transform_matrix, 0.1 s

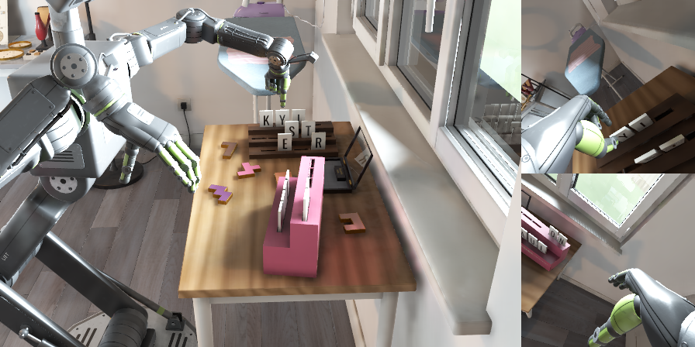R 316 -394 365, 0 0 -100, 100 0 0, 96, tips 15 -12 123, 21 106 124, 4 106 125, -13 107 122, -28 104 102. L 461 534 144, 0 0 -100, 14 -99 0, 10, tips 15 -29 125, 15 -64 125, 6 -43 74, -10 -40 66, -21 -39 59. Base. Camera 572 -1181 812, -10 87 -48, 99 10 -2
right matrix: 0.000 1.000 -0.003 0.316 1.000 0.000 0.000 -0.394 0.000 -0.003 -1.000 0.365; gripper: 0.096; thumb: 0.015 -0.012 0.123; index: 0.021 0.106 0.124; middle: 0.004 0.106 0.125; ring: -0.013 0.107 0.122; little: -0.028 0.104 0.102
left matrix: 0.990 0.142 -0.001 0.461 0.142 -0.990 -0.003 0.534 -0.001 0.003 -1.000 0.144; gripper: 0.010; thumb: 0.015 -0.029 0.125; index: 0.015 -0.064 0.125; middle: 0.006 -0.043 0.074; ring: -0.010 -0.040 0.066; little: -0.021 -0.039 0.059
base: 0.000 0.000 0.000

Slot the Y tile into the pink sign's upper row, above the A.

right matrix: 0.000 1.000 -0.003 0.316 1.000 0.000 0.001 -0.394 0.001 -0.003 -1.000 0.365
left matrix: 0.990 0.142 -0.001 0.462 0.142 -0.990 -0.004 0.534 -0.001 0.003 -1.000 0.138; gripper: 0.005; thumb: 0.015 -0.035 0.125; index: 0.015 -0.060 0.125; little: -0.022 -0.039 0.059
